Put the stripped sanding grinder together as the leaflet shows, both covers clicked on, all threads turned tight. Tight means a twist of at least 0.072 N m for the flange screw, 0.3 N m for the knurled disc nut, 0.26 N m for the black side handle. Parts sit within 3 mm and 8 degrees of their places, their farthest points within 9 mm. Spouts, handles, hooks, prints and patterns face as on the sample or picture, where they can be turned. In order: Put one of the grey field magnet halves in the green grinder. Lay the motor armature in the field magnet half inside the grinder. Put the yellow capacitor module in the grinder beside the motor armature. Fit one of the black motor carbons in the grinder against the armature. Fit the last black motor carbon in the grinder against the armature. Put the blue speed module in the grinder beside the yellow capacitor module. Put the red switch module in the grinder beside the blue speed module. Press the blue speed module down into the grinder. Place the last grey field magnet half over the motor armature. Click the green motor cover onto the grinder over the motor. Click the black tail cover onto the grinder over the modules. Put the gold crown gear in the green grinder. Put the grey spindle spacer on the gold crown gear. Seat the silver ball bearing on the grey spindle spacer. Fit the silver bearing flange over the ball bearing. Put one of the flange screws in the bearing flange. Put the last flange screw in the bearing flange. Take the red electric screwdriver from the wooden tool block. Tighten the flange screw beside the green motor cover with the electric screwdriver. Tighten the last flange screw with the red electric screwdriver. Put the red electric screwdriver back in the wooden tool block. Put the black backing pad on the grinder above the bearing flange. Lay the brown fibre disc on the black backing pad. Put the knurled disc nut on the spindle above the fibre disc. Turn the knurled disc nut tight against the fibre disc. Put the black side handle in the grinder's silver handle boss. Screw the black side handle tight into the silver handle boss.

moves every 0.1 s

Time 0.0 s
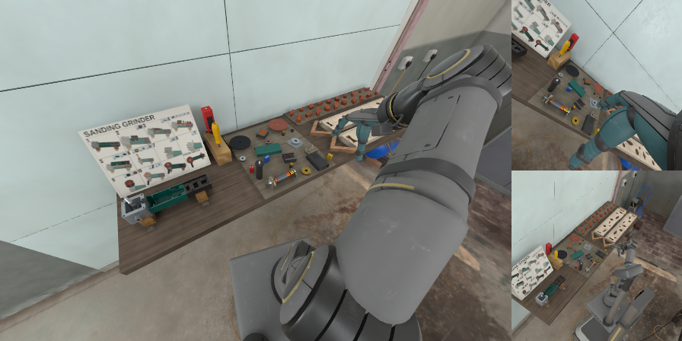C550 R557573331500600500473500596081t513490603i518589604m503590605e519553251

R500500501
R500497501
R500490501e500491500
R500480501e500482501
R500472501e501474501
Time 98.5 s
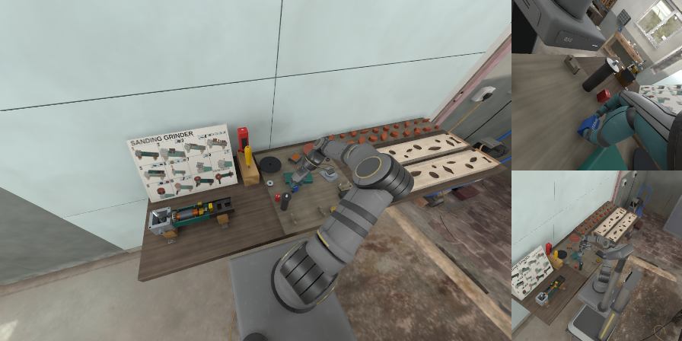C549 R545658363500600500411500454009t513525604i513558605m505536560e568573310

Rm500500497
Ri502488497
Rm500500497
hold
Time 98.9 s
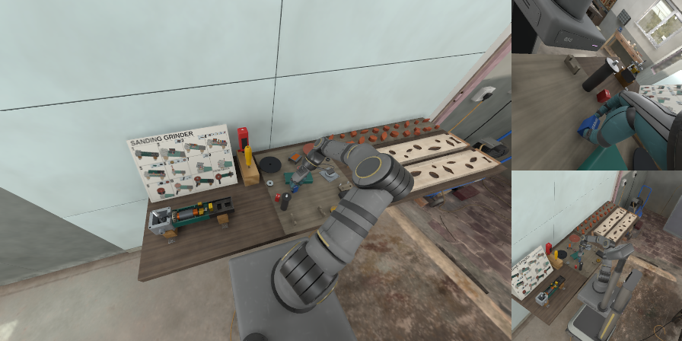C549 R545658363500600500411500454009t513525604i513558605m505536556e568573310

hold
R499492500500498500500m500500498
R497485499501495500500
R490477497502488500500
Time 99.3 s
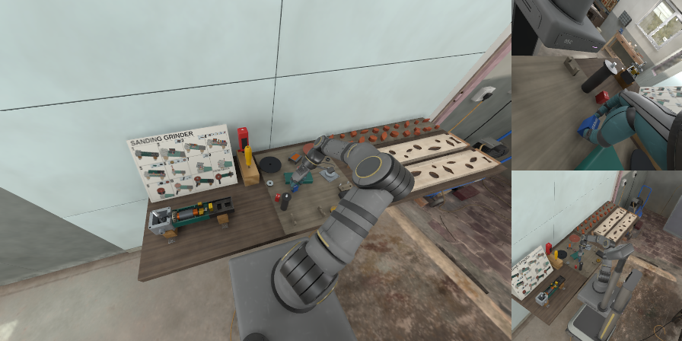C549 R545655363500600501413501451009t513525604i513558605m505536554e567572309

R482474493503483500500t501511497m500501499
R472474490503478500500
R464475487504476500500
R455476484504475501500
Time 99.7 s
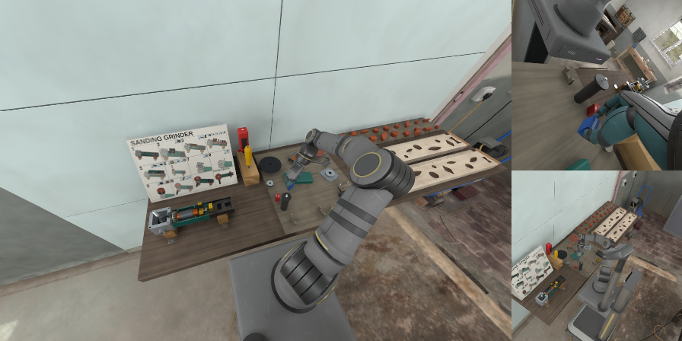C549 R536648360500600505425503434010t513525604i513558605m505537553e564567308

R448477482504475501500
R442479479504475501500
R438480478504475501500
R435482477504475502500
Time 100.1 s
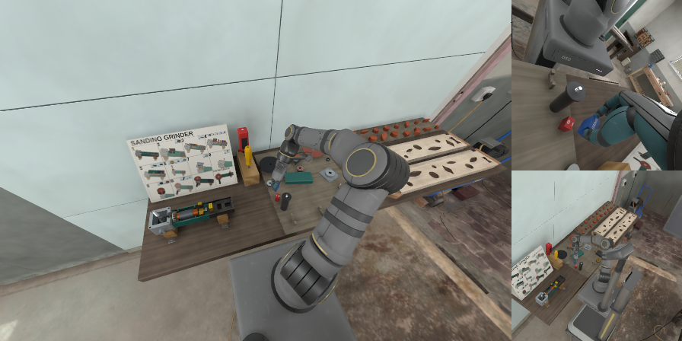C549 R519641354497600509445506417010t513525604i513558605m505537553e557562306

R433483476503475502500
R432485475503475502500
R432486475503475502500
R432489476503475503500
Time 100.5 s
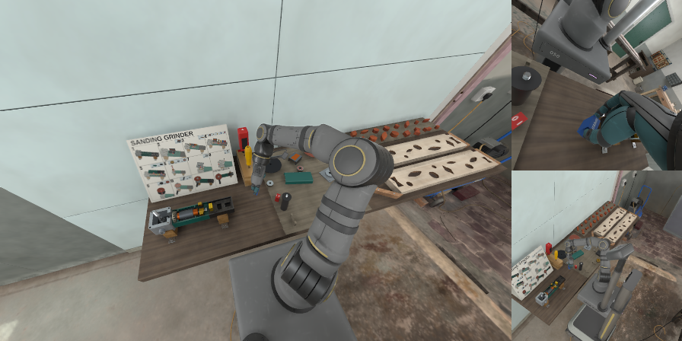C549 R498637347493599511469508405010t513525604i513558605m505537553e549559308

R434491477503475504500
R437494478503475504500
R441498479503475504500
R447501481503475504500
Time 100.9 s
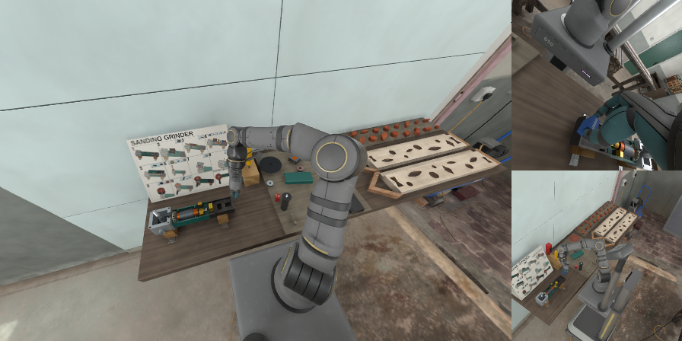C549 R479635340487598512494511401010t513525604i513558605m505537553e542560313

R454505483502475504500
R462508486502476504500
R471511489502478504500
R481513493502482503500
